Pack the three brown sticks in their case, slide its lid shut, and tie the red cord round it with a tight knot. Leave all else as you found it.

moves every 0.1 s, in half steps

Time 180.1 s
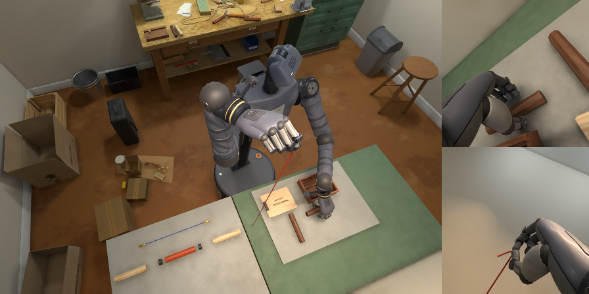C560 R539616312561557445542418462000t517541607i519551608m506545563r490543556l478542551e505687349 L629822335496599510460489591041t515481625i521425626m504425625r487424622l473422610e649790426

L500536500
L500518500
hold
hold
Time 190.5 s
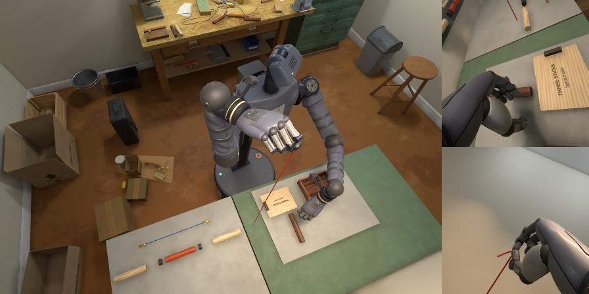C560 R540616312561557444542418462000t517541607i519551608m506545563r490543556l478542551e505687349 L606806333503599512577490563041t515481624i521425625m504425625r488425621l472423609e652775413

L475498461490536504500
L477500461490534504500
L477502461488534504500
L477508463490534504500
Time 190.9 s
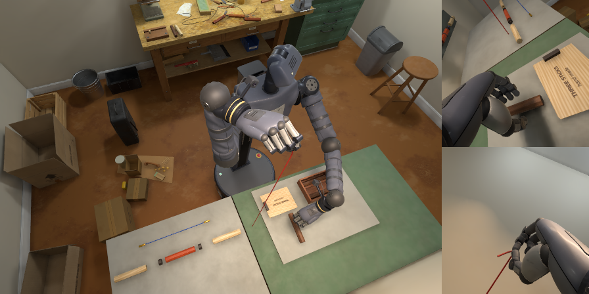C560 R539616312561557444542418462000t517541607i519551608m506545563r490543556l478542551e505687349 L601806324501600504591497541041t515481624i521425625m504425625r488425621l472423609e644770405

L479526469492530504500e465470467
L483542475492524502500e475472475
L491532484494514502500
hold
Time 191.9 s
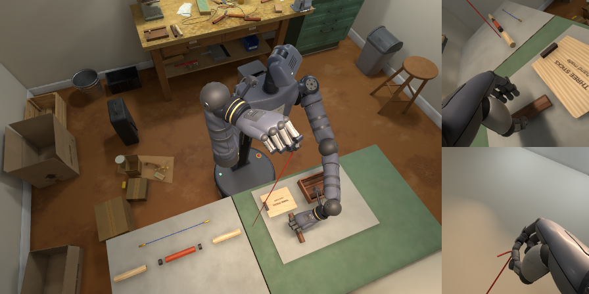C560 R539616312561557445542418462000t517541607i519551608m506545563r490543556l478542551e505687349 L598812319500600500596500527041t515481624i521425625m504425625r488425621l472423609e637765400

hold
hold
hold
hold
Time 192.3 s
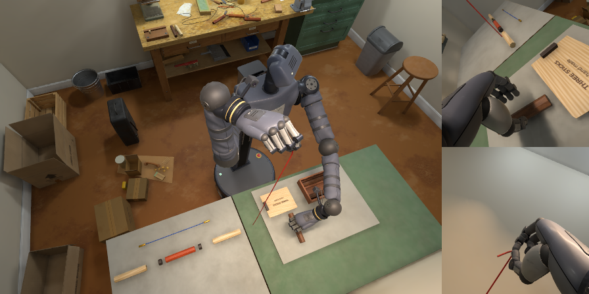C560 R539616312561557445542418462000t517541607i519551608m506545563r490543556l478542551e505687349 L598812319500600500596500527041t515481624i521425625m504425625r488425621l472423609e637765400

hold
hold
hold
hold
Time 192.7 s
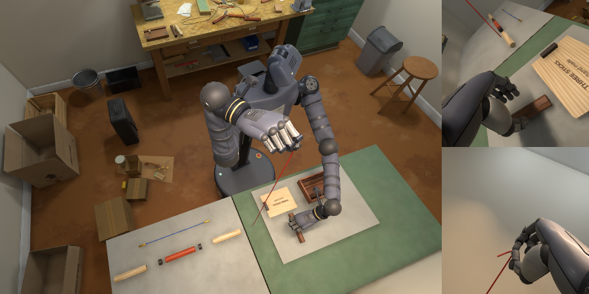C560 R539616312561557445542418462000t517541607i519551608m506545563r490543556l478542551e505687349 L598812319500600500596500527041t515481624i521425625m504425625r488425621l472423609e637765400

hold
L502522500e500500500
L502542500e498500500
L504548500e496500498
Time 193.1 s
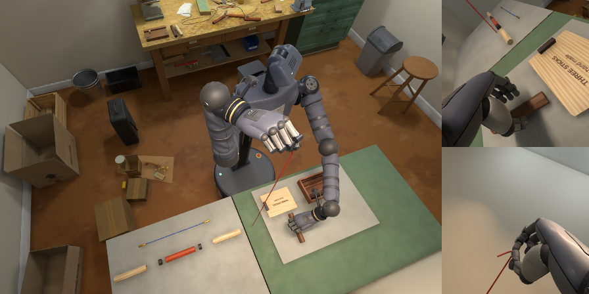C560 R539616312561557445542418462000t517541607i519551608m506545563r490543556l478542551e505687349 L598818319500600500596500527041t515481624i521425625m504425625r488425621l472423609e637765400

L502542498e492500498
L500534500e494500498
L500524500
L502512500
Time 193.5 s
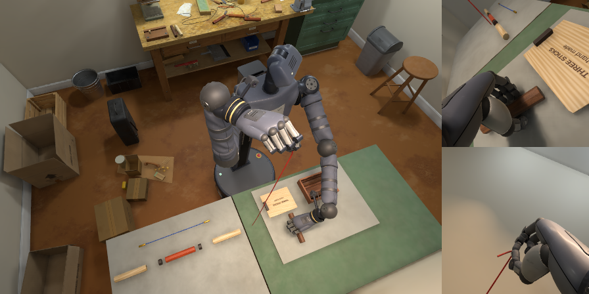C560 R539616312561557445542418462000t517541607i519551608m506545563r490543556l478542551e505687349 L598825319500600500596500527041t515481624i521425625m504425625r488425621l472423609e635765399

hold
hold
Lt500496500i500504500m500504500r500504500l500505500
Lt500488500i500512500m500511500r500511500l500511500
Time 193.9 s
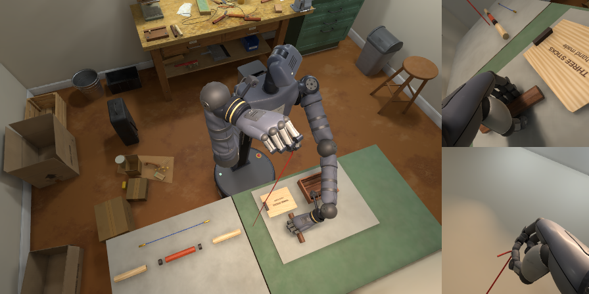C560 R540616312561557445542418462000t517541607i519551608m506545563r490543556l478542551e505687349 L598825319500600500596501527040t515481624i521426625m504426625r488425621l472423609e635765399

Lt501491499i500504500m500502500r500505500l500505500
Lt500499500i500502500m500502500l500502500
Lt501500500i500502500m500501500r500505500l500505500
Lt501486497i499511498m500506499r500505500l500504500
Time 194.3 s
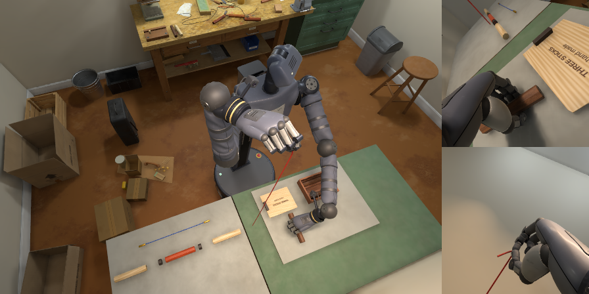C560 R539616312561557445542418462000t517541607i519551608m506545563r490543556l478542551e505687349 L598825319500600500596501527027t515474624i521433626m504432625r487433622l472432609e635765399

Lt503471490i499518495m500510497
Lt504465485i499519493m500510496r500506498l501503500
Li500519493
Lt503467486i500521493m501510497r501506498l500504500
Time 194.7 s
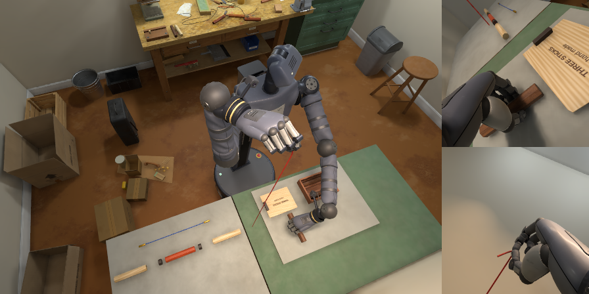C560 R539616312561557445542418462000t517541607i519551608m506545563r490543556l478542551e505687349 L599825319500600500596500527021t517470623i521434625m504434624r487436621l473436609e635765399

Li500522492l500502500
Lt501470487i499521492m501509497
Lt500473489i499519493m500508497r500504499
L500494500500498500500t499477492i499515496m500506498r500503499
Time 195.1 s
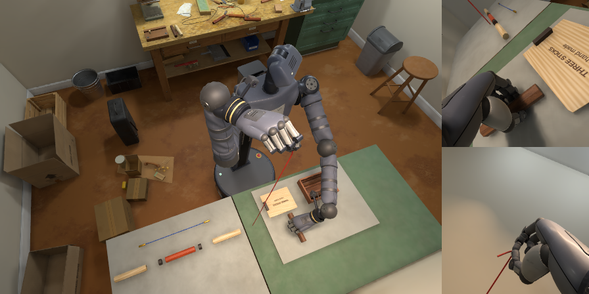C560 R539616312561557445542418462000t517541607i519551608m506545563r490543556l478542551e505687349 L599825319500600500596500527021t517470624i522434625m504435625r488436621l473438609e635765399

L502458502500496500500t499479493e532480503
L506424504500492498500t499480493i499514496e552466506
L514430509500482500500t499481494m500505498e563476518
L521456515500470502500t499483494i499512496e563496530
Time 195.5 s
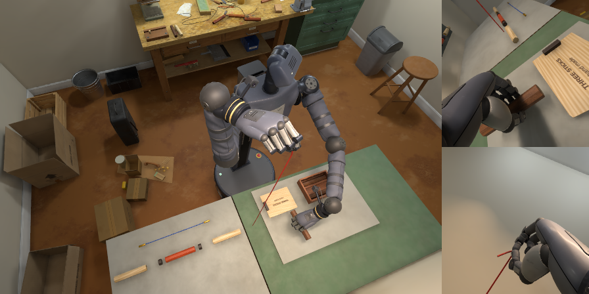C560 R539616312561557445542418462000t517541607i519551608m506545563r490543556l478542551e505687349 L601813320500600500593500537022t516471624i521435626m504435625r488436622l473438609e645760401

L527478517500464500500t498484495m500504499r500503499
L527488517500464500500i499511497
L525494517500466500500t499480494i499512497
L523494517500466502500t500478493i499512496m500505498
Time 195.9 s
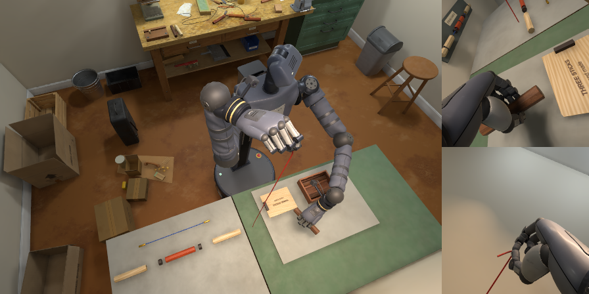C560 R540616312561557445542418462000t517541607i519551608m506545563r490543556l478542551e505687349 L606810324500600499581500558022t515472624i521435626m504435625r487436621l473438609e656761409

L525498517500464502500
L527498517502464500500t500479493
L525498517502464500500
L525498517500464500500
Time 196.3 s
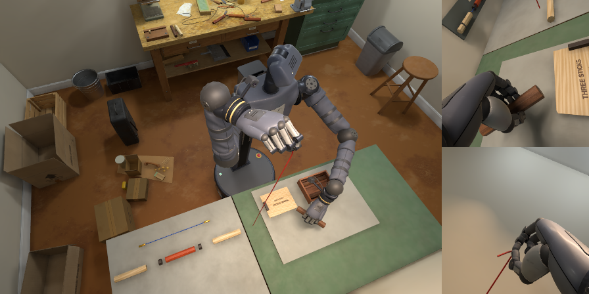C560 R540616312561557445542418462000t517541607i519551608m506545563r490543556l478542551e505687349 L612810328500600500560500580022t515472624i520435625m504435625r487436621l473438609e664762415

L525500517500466500500t500477492i500513496
L525498515500466500500
L527498515500464500500
L525498517500464500500
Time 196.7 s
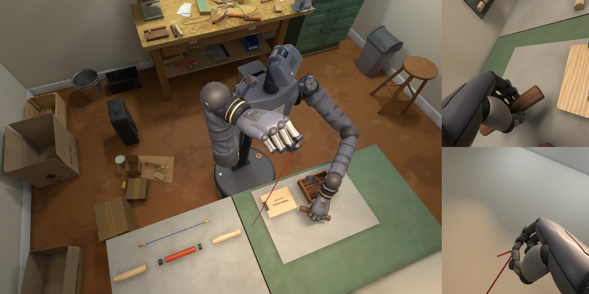C560 R540616312561557445542418462000t517541607i519551608m506545563r490543556l478542551e505687349 L617809331500600500537500593022t515471624i521435625m504435625r487435621l473438609e669763421

L525498517500464500500
L525498517500464500500
L525498517500466500500
L525498517502466500500
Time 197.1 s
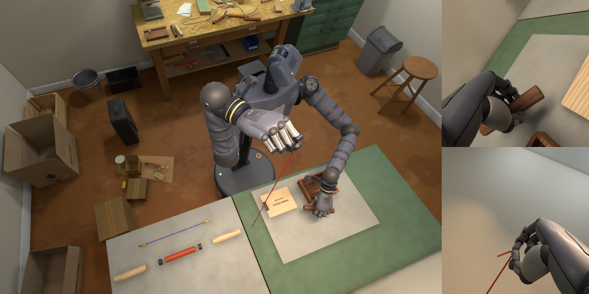C560 R540616312561557445542418462000t517541607i519551608m506545563r490543556l478542551e505687349 L623809335500600499511501599022t515471624i521435625m504435625r487435621l473438609e671764425

L525500515502464500500
L525498515500464500500
L525498517500464500500
L525498517500466500500
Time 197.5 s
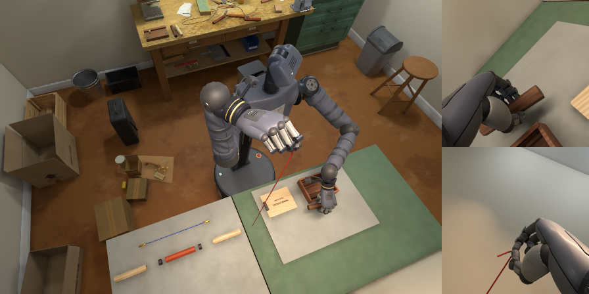C560 R540616312561557445542418462000t517541607i519551608m506545563r490543556l478542551e505687349 L628809338499600500484500599022t515471624i521435625m504435625r487435621l473438609e672766428

L525500517500466500500
L525500515500468500500
L514500509502480498500
hold
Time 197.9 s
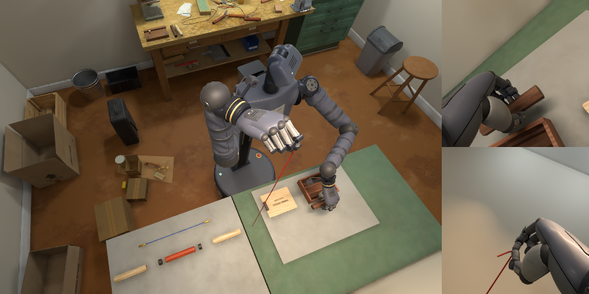C560 R540616312561557445542418462000t517541607i519551608m506545563r490543556l478542551e505687349 L632809341500600500466500594022t515471624i521435625m504435625r487435621l473438609e672768430

L498498500500500500500
hold
L500500500500500500500t500478493
hold
hold
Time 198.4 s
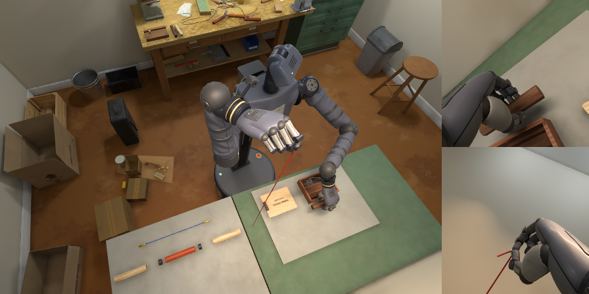C560 R540616312561557445542418462000t517541607i519551608m506545563r490543556l478542551e505687349 L632809341500600500466500594022t515472624i521435625m504435625r487435621l473438609e672768429

hold
hold
Lt500479493i500512496
hold
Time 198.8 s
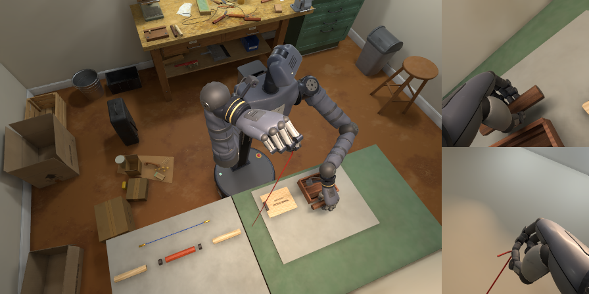C560 R540616312561557445542418462000t517541607i519551608m506545563r490543556l478542551e505687349 L632809341500600500466500594022t515472624i521435625m504435625r487435621l473438609e672768429

hold
hold
hold
hold
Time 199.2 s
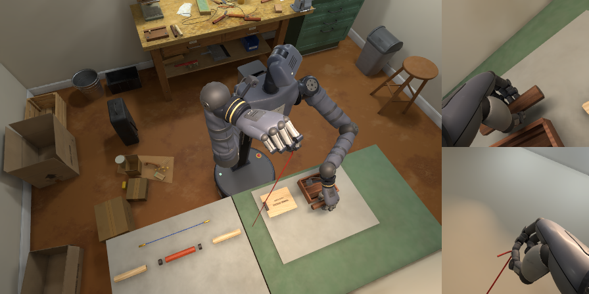C560 R540616312561557445542418462000t517541607i519551608m506545563r490543556l478542551e505687349 L632809341500600500466500594022t515472624i521435625m504435625r487435621l473438609e672768429

hold
hold
hold
hold
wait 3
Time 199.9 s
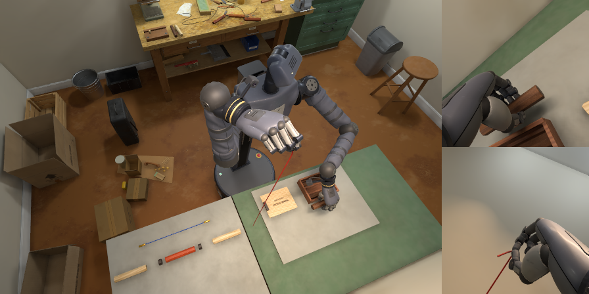C560 R540616312561557445542418462000t517541607i519551608m506545563r490543556l478542551e505687349 L632809341500600500466500594022t515472624i521435625m504435625r487435621l473438609e672768429

L499496540
L501494580500502500500
L501494598500504500500
L501498596500504500500e534494567
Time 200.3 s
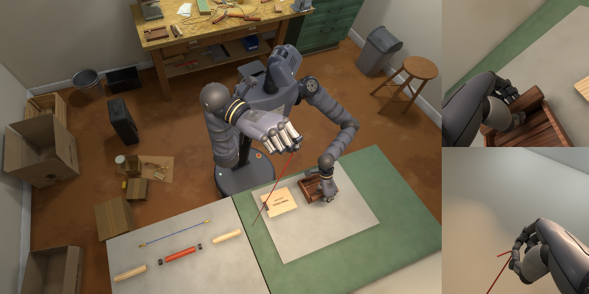C560 R539616312561557445542418462000t517541607i519551608m506545563r490543556l478542551e505687348 L632808354500600500467500594022t515472624i521435625m504435625r487435621l473438609e677769439

L501510582
L500524562502502500500
L499538534
L498542510
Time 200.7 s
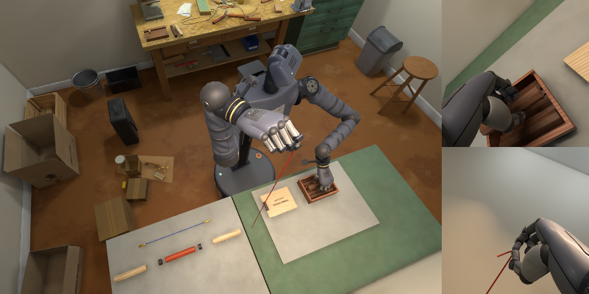C560 R540616312561557445542418462000t517541607i519551608m506545563r490543556l478542551e505687349 L632813368500600500469500595022t515472624i521435625m504435625r487435621l473438609e681770450

L500542500
L500536500t500483495i500510497m500504498r500502499
L500520500t500494499i500503500m500501500r500501500
L500506500t500501500i500499500m500499500r500499500l500499500
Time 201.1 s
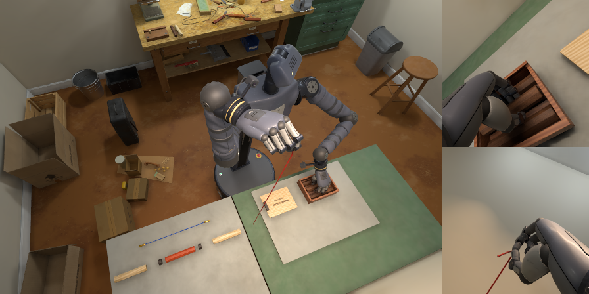C560 R540616312561557445542418462000t517541607i519551608m506545563r490543556l478542551e505687349 L632820368500600500469500595022t515472624i521435625m504435625r487435621l473438609e680772451

L500500500t500502500i500498500m500498500r500498500l500497500
Lt500503500i500497500m500497500r500497500l500496500
hold
Lm500498500
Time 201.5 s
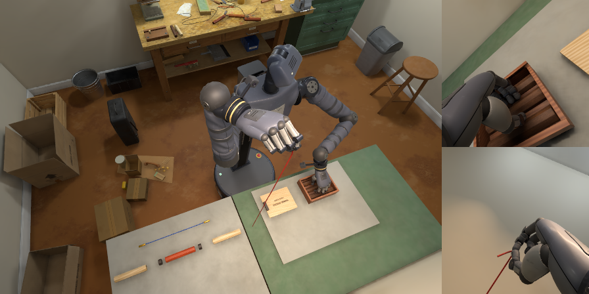C560 R539616312561557445542418462000t517541607i519551608m506545563r490543556l478542551e505687349 L632820368500600500469500595028t515475624i521432626m504432625r487432622l473434609e680772451

hold
hold
Lm500499500
hold
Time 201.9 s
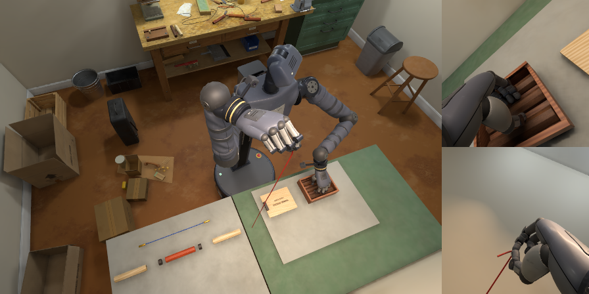C560 R540616312561557445542418462000t517541607i519551608m506545563r490543556l478542551e505687349 L632820368500600500469500595029t515475624i521431626m504431625r487432622l473434609e680772451

Lt500502499
hold
Lm500499501
L500496500t500500501
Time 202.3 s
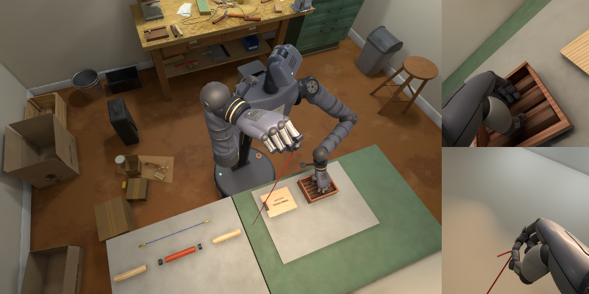C560 R540616312561557445542418462000t517541607i519551608m506545563r490543556l478542551e505687349 L632820368500600500469500595030t515476623i521431626m504431625r487432622l473434609e680772451

L500470500t500500501
L500444500500502500500t500498501i500501500m500501500l500496500e512474490
L498432500500508500500i500503500m500502500e516466489
L498436498500516500500t501492498i500506498m500504499e516466493
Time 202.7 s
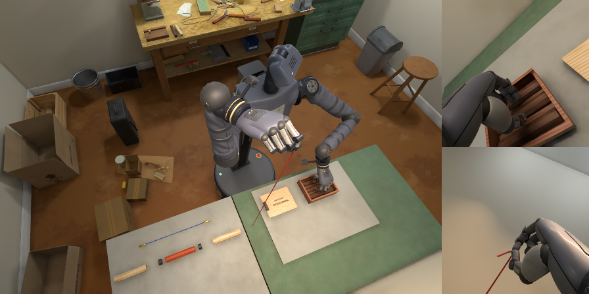C560 R540616312561557445542418462000t517541607i519551608m506545563r490543556l478542551e505687349 L632812368500600500470500595029t515475624i521432626m504431625r487432622l473432609e682768450

L498456498500522500500t500499500i500500499m500501500
L496478498500524500500i500498500
L498492498500516500500
hold
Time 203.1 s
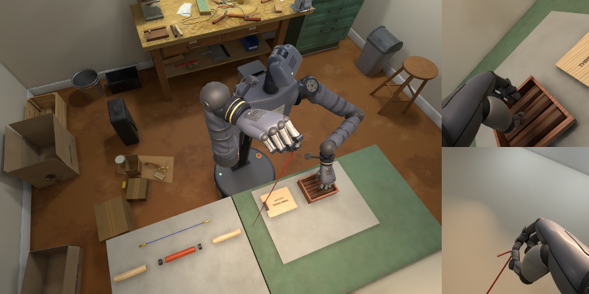C560 R540616312561557445542418462000t517541607i519551608m506545563r490543556l478542551e505687349 L632804368500600500486500599026t515473624i521432625m504433625r487432622l472430609e684764450

hold
hold
hold
hold
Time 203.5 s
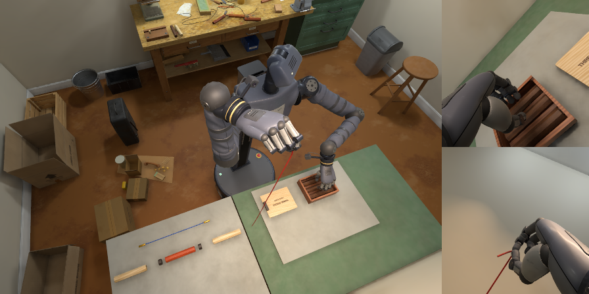C560 R539616312561557445542418462000t517541607i519551608m506545563r490543556l478542551e505687349 L632804367500600500486500599027t515474624i521432625m504432625r487432622l472430609e684764450

hold
hold
hold
hold
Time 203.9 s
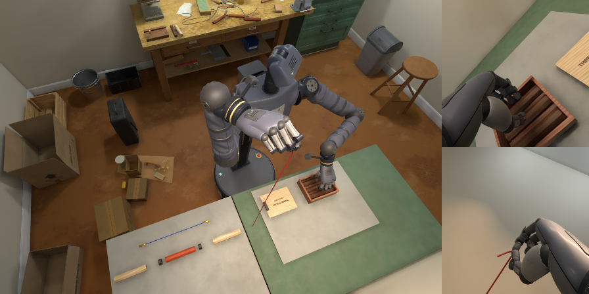C560 R540616312561557445542418462000t517541607i519551608m506545563r490543556l478542551e505687349 L632804367500600500486500599027t515474624i521432625m504432625r487432622l472430609e684764450

hold
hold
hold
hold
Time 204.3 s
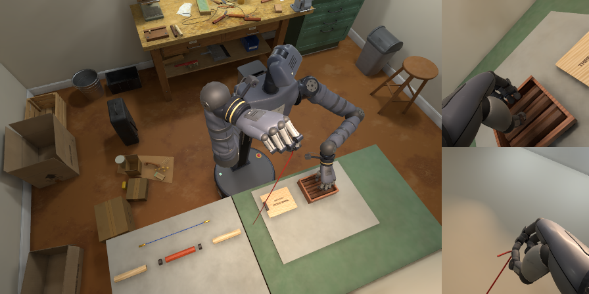C560 R540616312561557445542418462000t517541607i519551608m506545563r490543556l478542551e505687349 L632804367500600500486500599027t515474624i521432625m504432625r487432622l472430609e684764450

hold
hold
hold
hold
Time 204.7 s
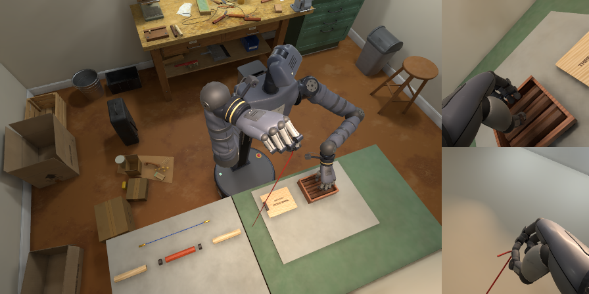C560 R540616312561557445542418462000t517541607i519551608m506545563r490543556l478542551e505687349 L632804367500600500486500599027t515474624i521432625m504432625r487432622l472430609e684764450

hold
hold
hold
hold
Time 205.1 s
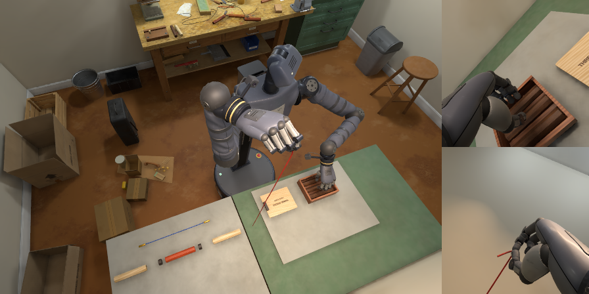C560 R540616312561557445542418462000t517541607i519551608m506545563r490543556l478542551e505687349 L632804367500600500486500599027t515474624i521432625m504432625r487432622l472430609e684764450

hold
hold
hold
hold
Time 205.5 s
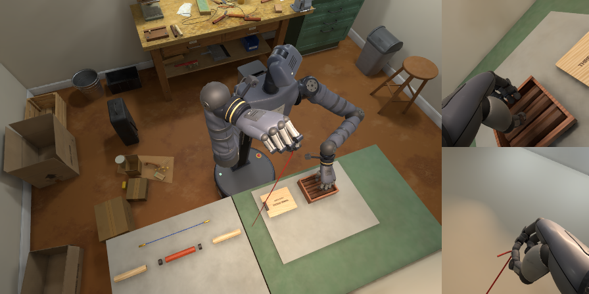C560 R540616312561557445542418462000t517541607i519551608m506545563r490543556l478542551e505687349 L632804367500600500486500599027t515474624i521432625m504432625r487432622l472430609e684764450

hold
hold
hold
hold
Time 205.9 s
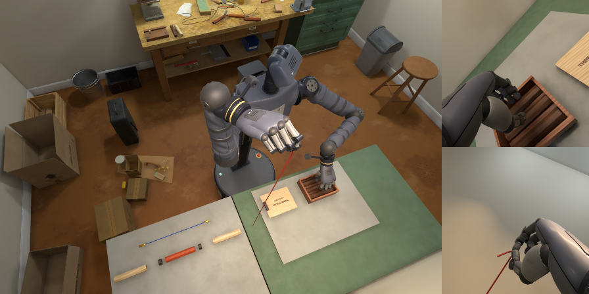C560 R540616312561557445542418462000t517541607i519551608m506545563r490543556l478542551e505687349 L632804367500600500486500599027t515474624i521432625m504432625r487432622l472430609e684764450

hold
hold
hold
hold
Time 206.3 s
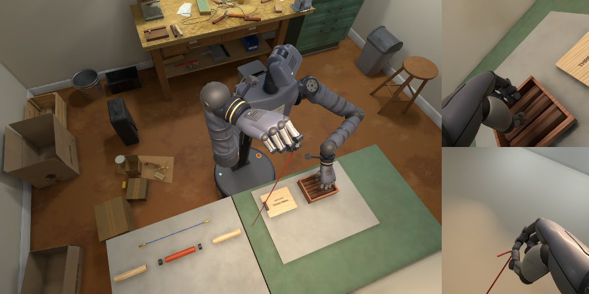C560 R540616312561557445542418462000t517541607i519551608m506545563r490543556l478542551e505687349 L632804367500600500486500599027t515474624i521432625m504432625r487432622l472430609e684764450

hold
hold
L472500491500516500500
L443502482500532500500
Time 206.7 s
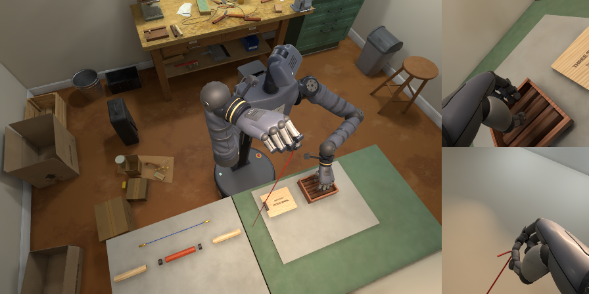C560 R540616313561557445542418462000t517541607i519551608m506545563r490543556l478542551e505687349 L628804366500600500494500600027t515474624i521432625m504432625r487432622l472430609e684764449

L431502476500538500500
L431502476500536500500
L433502478500536502500
L433502478500538502500e480498455
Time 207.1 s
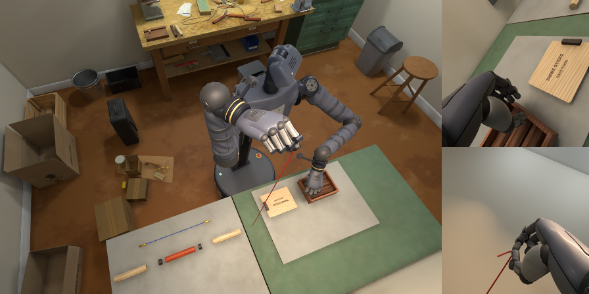C560 R539616312561557445542418462000t517541607i519551608m506545563r490543556l478542551e505687349 L615804362500600500518500598027t515474624i521432625m504432625r487432622l472430609e679766439

L433502478500538500500e478494451
L435502478498536500500
L435502478498536500500
L433502478500538500500
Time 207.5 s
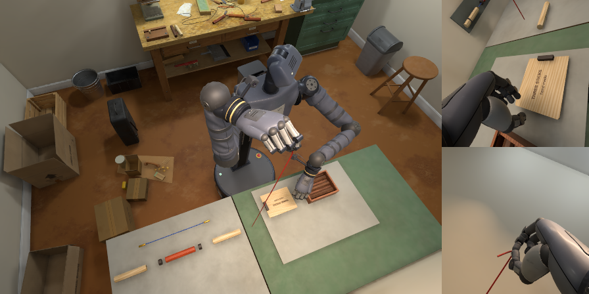C560 R539616312561557445542418462000t517541607i519551608m506545563r490543556l478542551e505687349 L598805356500600500548500588027t515474624i521432625m504432625r487432622l472430609e674765429

L433502478500538500500
L435502478500536502500
L433502478500536502500
L433502478500536500500
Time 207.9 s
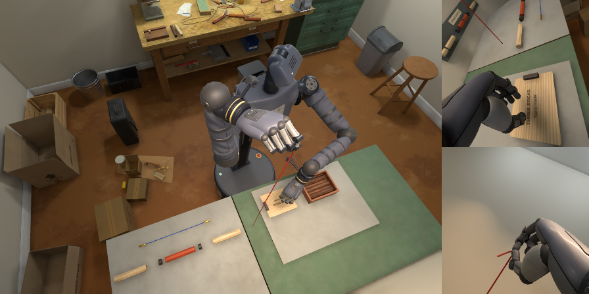C560 R540616312561557444542418462000t517541607i519551608m506545563r490543556l478542551e505687349 L586806352500600500568500573027t515474624i521432625m504432625r487432622l472430609e665765418

L433502478498536500500
L435502478498538500500
L435504478500538500500
L435508478500536500500
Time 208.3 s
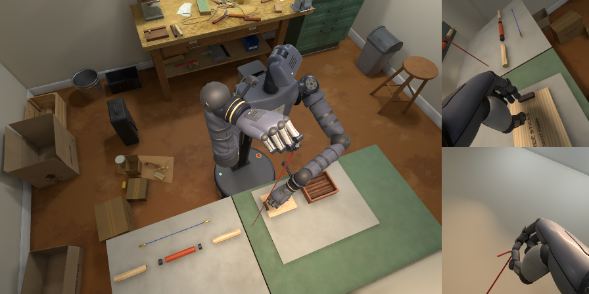C560 R539616312561557444542418462000t517541607i519551608m506545563r490543556l478542551e505687349 L571806347500600500586500551027t515474624i521432625m504432625r487432622l472430609e654764408

L445532482500530502500
L457550485500524502500
L478538493
L494512500498504500500
